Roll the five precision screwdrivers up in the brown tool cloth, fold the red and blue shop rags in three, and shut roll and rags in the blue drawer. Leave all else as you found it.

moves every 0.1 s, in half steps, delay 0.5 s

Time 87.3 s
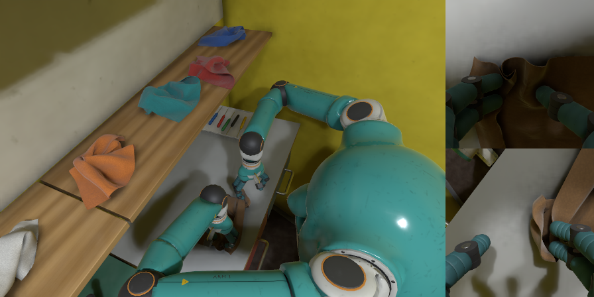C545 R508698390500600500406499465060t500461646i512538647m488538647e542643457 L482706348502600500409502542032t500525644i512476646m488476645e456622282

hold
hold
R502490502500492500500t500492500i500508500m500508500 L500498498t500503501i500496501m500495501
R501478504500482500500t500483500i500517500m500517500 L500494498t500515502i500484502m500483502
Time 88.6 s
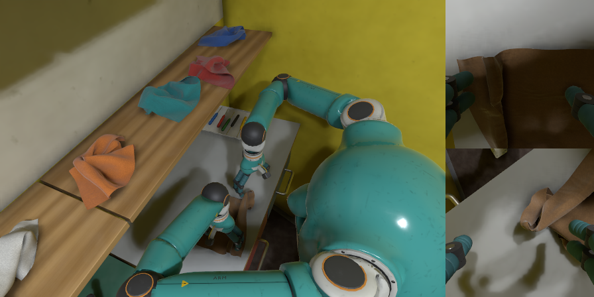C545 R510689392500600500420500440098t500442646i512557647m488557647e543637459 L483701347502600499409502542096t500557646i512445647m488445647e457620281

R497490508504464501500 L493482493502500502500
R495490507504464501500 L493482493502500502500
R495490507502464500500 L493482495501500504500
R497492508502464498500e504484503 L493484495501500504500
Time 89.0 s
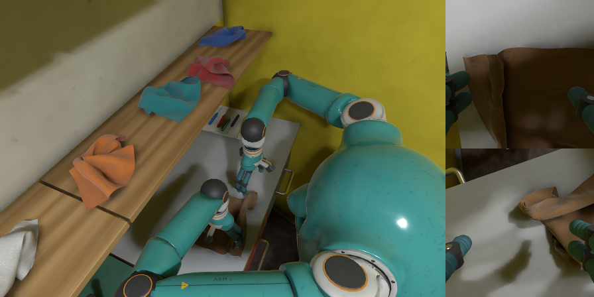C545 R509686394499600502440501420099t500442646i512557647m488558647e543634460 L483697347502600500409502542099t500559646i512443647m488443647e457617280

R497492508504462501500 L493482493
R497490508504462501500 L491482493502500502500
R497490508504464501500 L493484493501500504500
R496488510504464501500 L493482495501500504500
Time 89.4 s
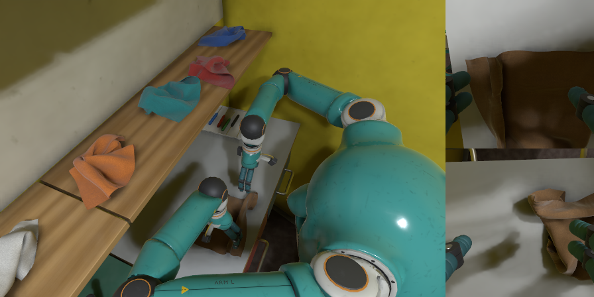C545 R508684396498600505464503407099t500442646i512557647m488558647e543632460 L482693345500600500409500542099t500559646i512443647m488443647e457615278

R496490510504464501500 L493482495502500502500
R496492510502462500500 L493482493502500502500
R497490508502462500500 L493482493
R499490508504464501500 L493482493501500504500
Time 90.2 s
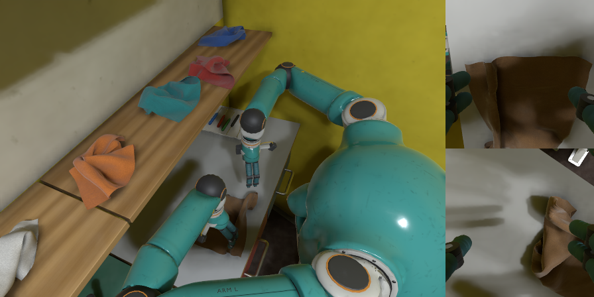C545 R506680400494600507518508402099t500442646i512557647m488558647e545627461 L478685343495600503409494542099t500559646i512443647m488443647e459610272

R497490508502464500500 L491482493502500502500
R495490507502464500500 L493482493501500504500
R495490507504464501500 L493482493
R496490510504464501500 L493482495502500502500
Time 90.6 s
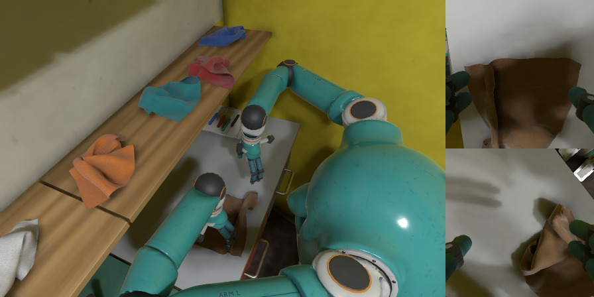C545 R506678402492599508544511411099t500442646i512557647m488558647e546625462 L477682341492600504410491542099t500559646i512443647m488443647e460607270

R496490510504462501500 L493482495502500502500
R496490510502462500500 L493482493501500504500
R497490508502464500500 L493484493
R499492506502472500500 L495486495502500502500
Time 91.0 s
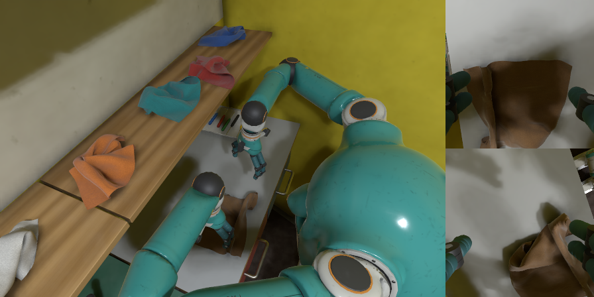C545 R505676403490599507567512426099t500442646i512557647m488558647e548624463 L475678340490599505410489541099t500559646i512443647m488443647e461604267

R499496504502480500500 L496490497
hold
R500500502 L498500500
hold
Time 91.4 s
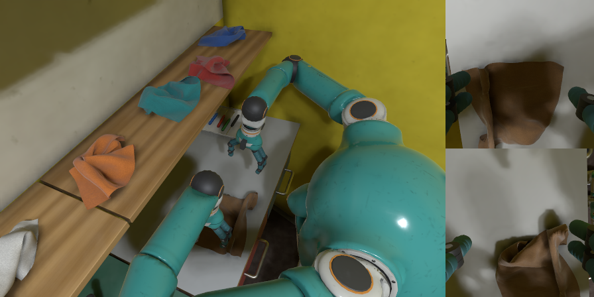C545 R504673405488599507584514448099t500442646i512557647m488558647e550623465 L473674338487599506410486541099t500559646i512443647m488443647e462602264

hold
hold
Le496518501
Re500492500 Le490538498
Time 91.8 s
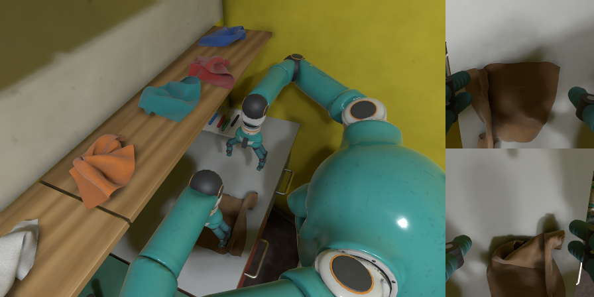C545 R504672406487599506590514459099t500442646i512557647m488558647e552622465 L473672338487599506410485541099t500559646i512443647m488443647e463601263

L500500500e488554496
Le490554498
Le491552503
Le491558503
Le493558505
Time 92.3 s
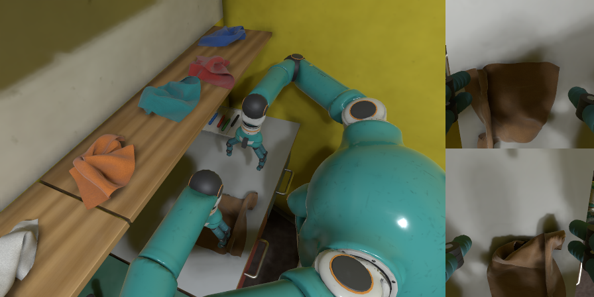C545 R504672406487599506590514459099t500442646i512557647m488558647e552622465 L473672338487599506410485541099t500559646i512443647m488443647e462603263

Le497550508
hold
L500500500
hold
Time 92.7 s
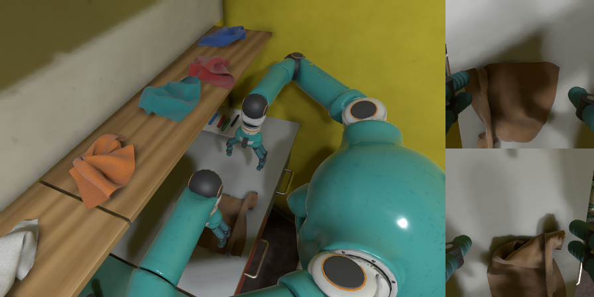C545 R504672406487599506590514458099t500442646i512557647m488558647e552621465 L473672338487599506410486541099t500559646i512443647m488443647e460614262

hold
hold
R500502490500506500500t500507500i500494500m500494500 L497504504500506502500t500492500i500504500m500505500
R497506479498512500500t500513500i500488500m500488500 L495510507497514506500t500485500i500510500m500511500
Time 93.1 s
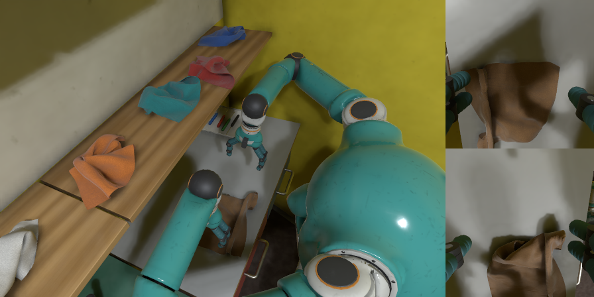C545 R504672406487599506590515458099t500442646i512557647m488558647e552621465 L473672338487599506410485541099t500559646i512443647m488443647e459624263

R497510469496518497500i500488500m500488500 L492518511497522508500t500488500i500510500m500512500
R496510463496524497500i500488500m500488500 L492522513497526508500i500510500m500512500
R496512459496528497500t500503500i500488500m500488500 L492524515497530508500t500497500i500511500m500512500
R496512459496528497500t500503500i500488500m500488500 L490522515497530508500t500497500i500511500m500512500
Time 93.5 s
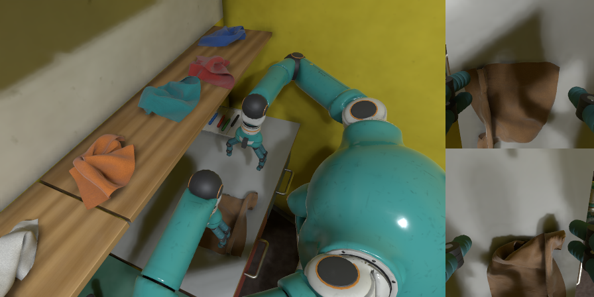C545 R504672406487599506590514458098t500442646i512557647m488557646e552621465 L473672338487599506410485542098t500558646i512443647m488443647e459624263

R496512459496526497500t500506500i500488500m500488500 L490522515495530507500t500495500i500511500m500512500
R496512461496526497500t500508500i500495500m500495500 L490522515494530509500t500492500i500512500m500505500
R496512461494528497500t500511500i500495500m500495500 L490522515496530510500t500489500i500505500m500505500
R496512459494526497500t500511500m500496500 L490522513497530508500t500489500i500505500m500504500
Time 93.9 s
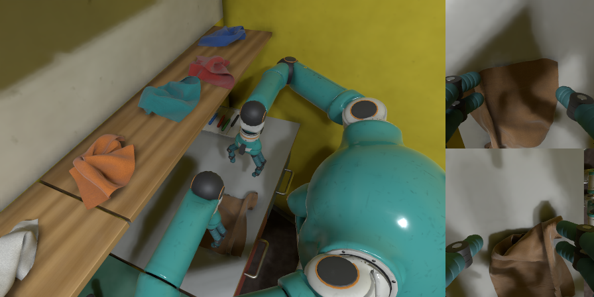C545 R503674399489599506582512445072t500454646i512543647m488543646e546623462 L471676340483598507419482556073t500545646i512455647m488457647e459625265

R496512459496526497500t500505499i500493499m500494499 L492522513497530508500t500497499i500504499m500505499
R496512459496526499500t500503500i500498500m500498500 L492522513497530508500t500497500i500503500m500502500
R496512461496526499500t500507498i500495499m500496499 L490522515496530510500t500497499i500502499m500502499
R496512459496528497500t500515496i500491498m500491498 L488522514497530508500t500493499i500504499m500504499
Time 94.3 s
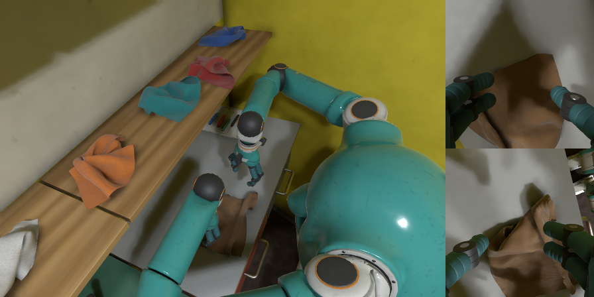C545 R503677390492600505570509429054t500461646i512531647m488532647e537625457 L468681344478597508436480574054t500539646i512468647m488468647e458628268

R496514459496528497500t500501500i500502500m500501500 L490518515495528503500t500499500i500501500m500501500
R496516459496526497500 L490514515494528497500t500500501i500499501m500499501
R496518461498526498500t500493502 L487512516493530495500
R494518461498528500500 L487512516491530493500i500499500
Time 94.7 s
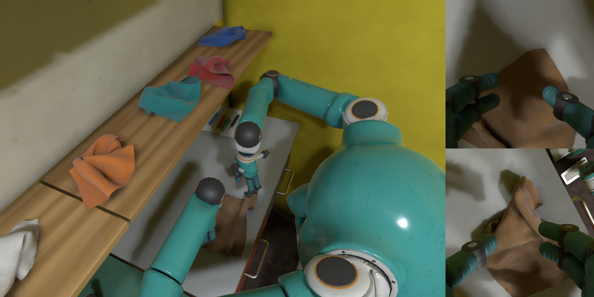C545 R502680381494600503554506416041t500469645i512527646m488527646e531628451 L466686347475596511455479587043t500531645i512472647m488472646e458630269

R494518461498528500500 L487510516491530493500
R496518461498528498500 L487510516491528493500
R496518459498526498500 L487510516491528493500
R496518459498526500500 L490512515491530493500
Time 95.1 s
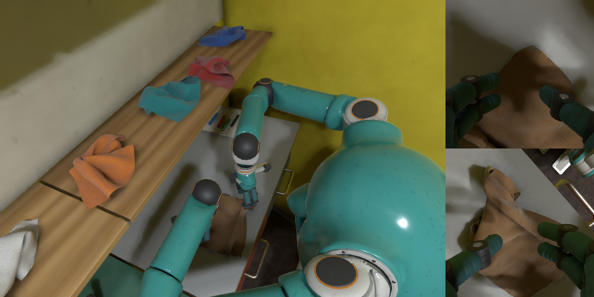C545 R501683373497600502537503407037t500473645i512527646m488526646e525631444 L464690350477597512475482595039t500529645i512473647m488473647e458632270

R496518459498526500500 L490512515493530493500
R496518459498528498500 L487512516493530493500
R494518459498528498500 L487510516491528493500
R496518461498526500500 L487510516491528493500
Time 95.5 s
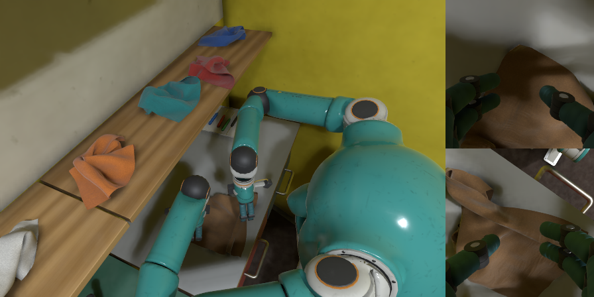C545 R500687364498600502516502401040t500471645i512528646m488528646e519634436 L461692353485598510495489599039t500529646i512472647m488472647e458632273

R496518461498526500500 L487510516493530493500
R496518461498526500500 L489512517493528493500
R497514469498522500500 L492510513493522495500
R497510479498516500500 L495506507494516497500
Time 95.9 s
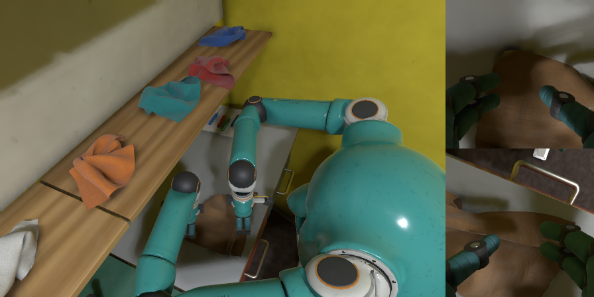C545 R499691355499600501496501400040t500471645i512528646m488528646e515638429 L459695356493600507517495598040t500529646i512472647m488472647e457633278

R498504488 L495502503
R499502496 L500500502500502500500
R500500500
hold
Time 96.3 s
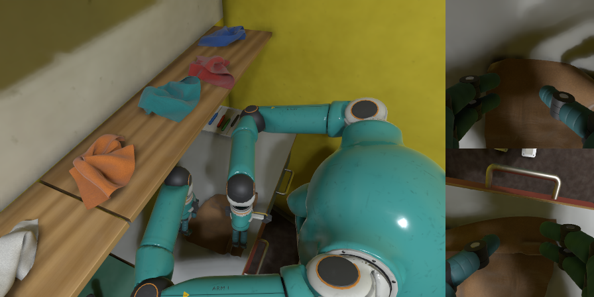C545 R498695347500600500477500403040t500471645i512528646m488528646e513642421 L457697360499600502537499593040t500529646i512472647m488472647e457633284

L500502500
R500506500 L500504500
R498512500 L500510498498500500500
R498518498 L502514498
R500520498 L504518499498500502500
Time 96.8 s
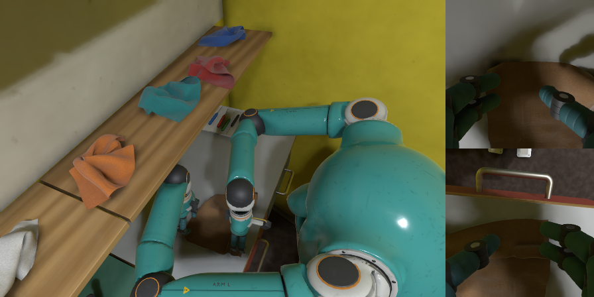C545 R498696345500600500472500404040t500471645i512528646m488528646e512643418 L456697360500600500542500591040t500529646i512472647m488472647e457634286

R500522500 L504518499
R498524500 L502520498
R498524498 L500520498
R500522498 L500520500
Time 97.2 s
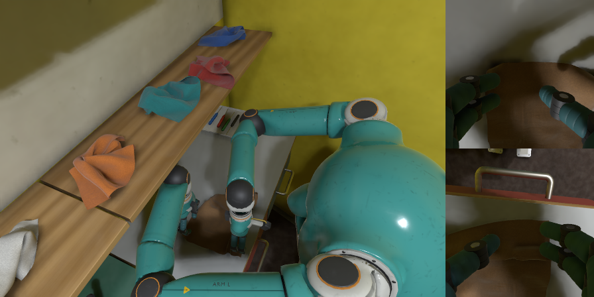C545 R498697345500600500472500404040t500471645i512528646m488528646e512644418 L456699360500600499542501591040t500529646i512472647m488472647e457634286

R500518500 L500514502
R500512502 L500510500
R500506500 L500504500
hold
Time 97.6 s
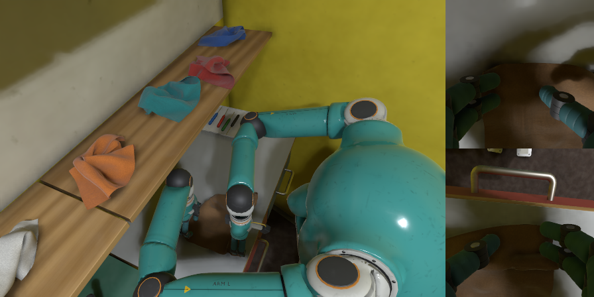C545 R498702345500600500473500404040t500471645i512528646m488528646e513646418 L457703360499600499542502591040t500529646i512472647m488472647e457636287

hold
R500502500498500500500
Lt500495500i500504500m500505500
L500502500i500505500
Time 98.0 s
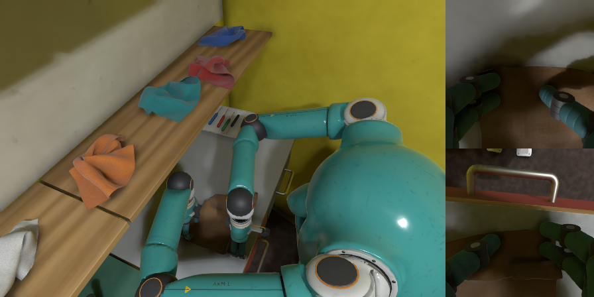C545 R498705345500600500473500404039t500471645i512528646m488528646e513648418 L457706360499600499541501591039t500529646i512472647m488472647e458638287

Lt500495500i500505500m500506500
Rt500499501 Lt500495500i500505500m500506500
Lt500495500i500505500m500506500
Lt500495500i500505500m500506500
Lt500495500i500505500m500506500
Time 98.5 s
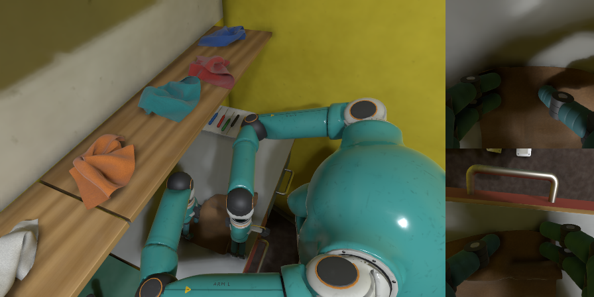C545 R498705344500600500473499404040t500471645i512528646m488528646e514648418 L457706360499600499541501591035t500527646i512474647m488475647e458638287

Lt500495500i500505500m500506500
Lt500495500i500505500m500506500
Lt500495500i500505500m500506500
Lt500495500i500505500m500506500
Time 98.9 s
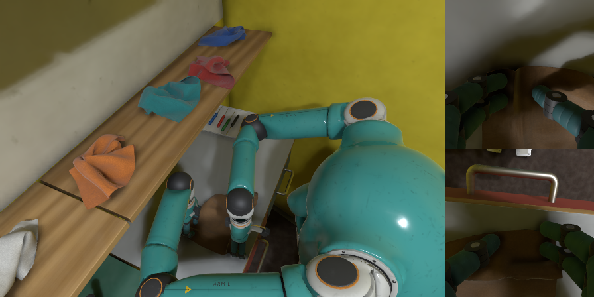C545 R498705344500600500473499404040t500471645i512528646m488528646e514648418 L457706360499600499541501591023t500521646i512480647m488481647e458638287

Lt500495500i500505500m500506500
Lt500495500i500506500m500506500
Lt500495500i500506500m500506500
Lt500495500i500506500m500507499
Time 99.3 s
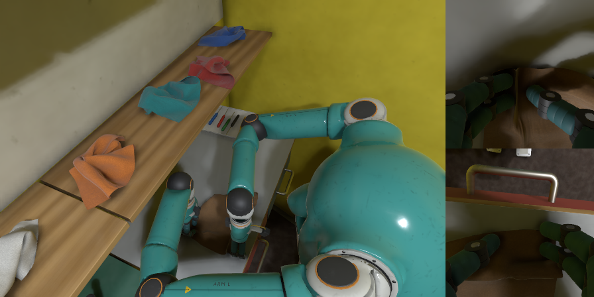C545 R498705344500600500473500404040t500471646i512528646m488528646e514648418 L457706360499600499541501591011t500515645i512486647m488488647e458638287

Lt500494500i500506500m500504499
Lt500497499i500502499m500504498
Lt500493497i500506497m500508497
Lt500490495i500508496m500511496
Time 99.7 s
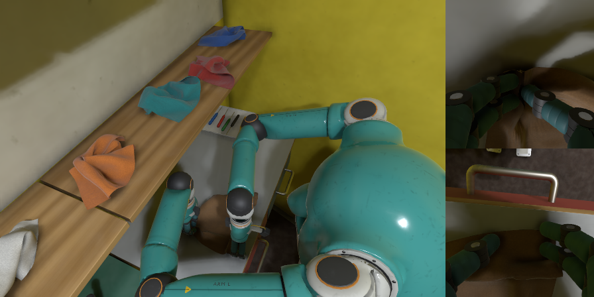C545 R498705344500600500473500404040t500471646i512528646m488528646e514648418 L457705360499600499541501591000t500510646i512492647m488493648e458638287

hold
hold
hold
hold
hold
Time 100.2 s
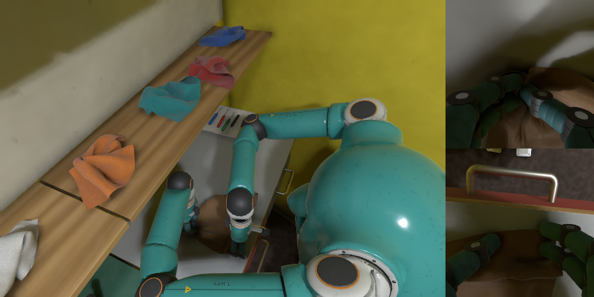C545 R498705344500600500473500404040t500471646i512528646m488528646e514648418 L457705360499600499541501591000t500508646i512495647m488494648e458638287

Rt500499500
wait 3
L493500503
L485494508
L476488512
L469484515
L465486517
L465490515
L472494512
L480496509
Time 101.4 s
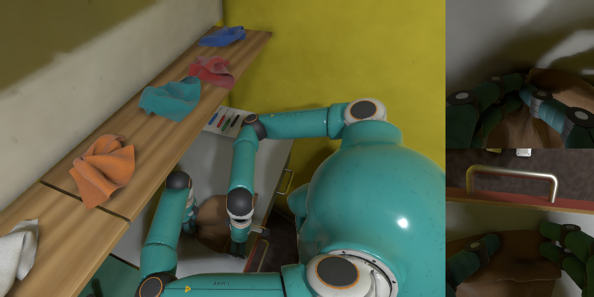C545 R498705344500600500473499404040t500471645i512528646m488528646e514648418 L456705361500600498542502591000t500508646i512495647m488496648e458637287

L489498506
Rt500499501
hold
hold
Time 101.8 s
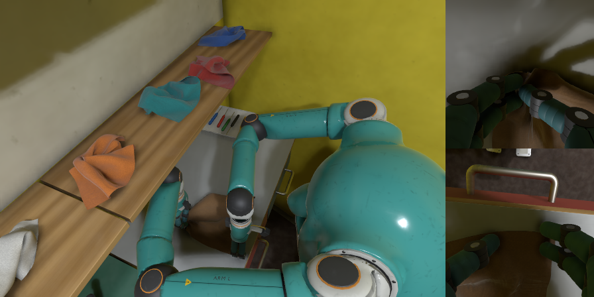C545 R498705344500600499473499404040t500471645i512528646m488528646e514648418 L449702364500600499541501591000t500508646i512495647m488496648e458636291

hold
R498496502500502500500 L500502498
R493488503500504500500 L502502498
R491490505498508500500 L502502498
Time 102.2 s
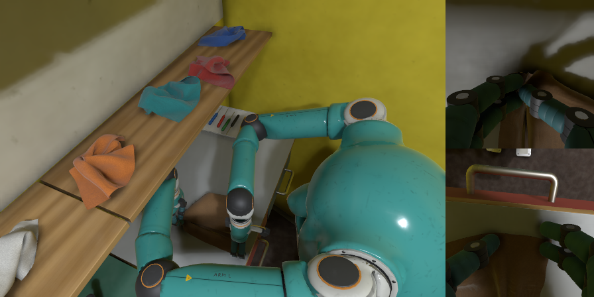C545 R498705344500600499473499404040t500471646i512528646m488528646e514648418 L446701365499600499542501591000t500508646i512495647m488496648e458635293

R491496507498510500500t500501499 L504502499
R491500505500512500500 L504502499
R489500504500512500500 L502502498
R491508503500510500500 L502502498
R496514501 L504502499
